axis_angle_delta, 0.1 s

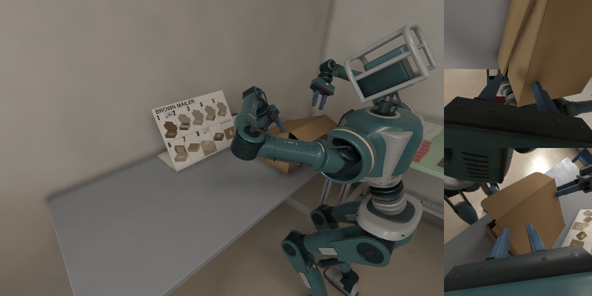R 322 -123 236, -25 64 -72, 50 73 48, 35. L 334 162 174, -39 -41 -82, 14 -91 39, 63. Base. Camera -161 895 624, 66 -55 -52, -65 -76 -2

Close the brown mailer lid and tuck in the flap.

right position: -0.4 0.6 0.3; rotation: -0.18 0.48 -0.86 7.6; gripper: 3.0
left position: 0.0 0.0 0.0; rotation: -0.06 -0.61 -0.79 0.1
base: 0.0 0.0 0.0
